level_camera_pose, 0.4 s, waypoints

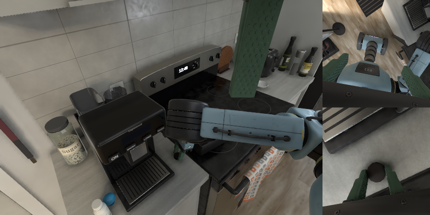R 26 669 503, -23 97 -10, -39 0 92, 35. L 59 77 70, 0 100 0, 12 0 99, 110. Camera 679, -5 60 80, 100 8 0
R507667376477597490461500592035 L515519267500600500512500599110

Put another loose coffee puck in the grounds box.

R507659376477597490461500592032
